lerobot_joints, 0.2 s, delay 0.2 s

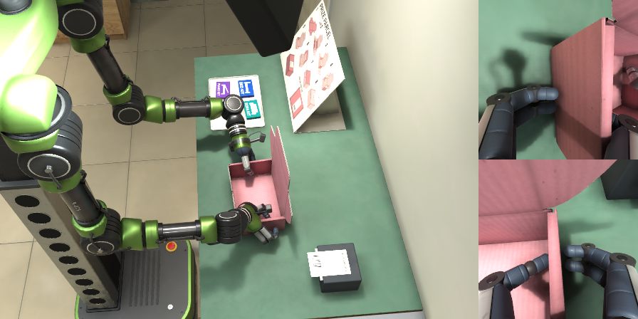R joints -5 -5 89 51 -56 55, 559 -112 19, 65 5 -76, 8 -100 1, 17, tips 0 -18 130, 12 16 130, -12 16 130. L joints 8 1 78 70 -85 64, 508 106 13, 27 -47 -84, -7 -88 47, 13, tips 0 21 127, 12 -9 125, -12 -9 128. Torso joints 698. Base. Camera 448 -878 1434, 1 59 -80, 100 -6 -3
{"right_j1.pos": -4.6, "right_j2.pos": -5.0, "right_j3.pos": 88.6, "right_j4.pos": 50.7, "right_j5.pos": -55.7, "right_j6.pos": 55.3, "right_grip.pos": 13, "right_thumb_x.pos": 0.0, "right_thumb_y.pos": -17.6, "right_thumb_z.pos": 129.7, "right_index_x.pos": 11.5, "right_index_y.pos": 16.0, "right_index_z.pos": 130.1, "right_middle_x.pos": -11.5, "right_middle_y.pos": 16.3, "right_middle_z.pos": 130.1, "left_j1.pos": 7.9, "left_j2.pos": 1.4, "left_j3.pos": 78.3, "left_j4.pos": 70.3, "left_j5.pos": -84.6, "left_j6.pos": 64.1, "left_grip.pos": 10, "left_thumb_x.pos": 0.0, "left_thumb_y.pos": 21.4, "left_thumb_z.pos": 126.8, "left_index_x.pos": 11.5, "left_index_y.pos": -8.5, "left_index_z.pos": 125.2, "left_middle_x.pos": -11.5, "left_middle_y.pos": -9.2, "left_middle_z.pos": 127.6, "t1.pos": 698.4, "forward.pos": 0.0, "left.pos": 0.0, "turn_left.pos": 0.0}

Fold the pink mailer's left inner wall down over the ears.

{"right_j1.pos": -4.6, "right_j2.pos": -5.2, "right_j3.pos": 87.4, "right_j4.pos": 52.2, "right_j5.pos": -54.2, "right_j6.pos": 52.6, "right_grip.pos": 13, "right_thumb_x.pos": 0.0, "right_thumb_y.pos": -17.6, "right_thumb_z.pos": 129.7, "right_index_x.pos": 11.5, "right_index_y.pos": 15.6, "right_index_z.pos": 129.8, "right_middle_x.pos": -11.5, "right_middle_y.pos": 16.6, "right_middle_z.pos": 130.2, "left_j1.pos": 7.9, "left_j2.pos": 1.4, "left_j3.pos": 78.5, "left_j4.pos": 70.2, "left_j5.pos": -84.6, "left_j6.pos": 64.4, "left_grip.pos": 0, "left_thumb_x.pos": 0.0, "left_thumb_y.pos": 7.5, "left_thumb_z.pos": 120.0, "left_index_x.pos": 11.5, "left_index_y.pos": -4.8, "left_index_z.pos": 124.2, "left_middle_x.pos": -11.5, "left_middle_y.pos": 2.7, "left_middle_z.pos": 124.3, "t1.pos": 697.6, "forward.pos": 0.1, "left.pos": 0.2, "turn_left.pos": 0.0}
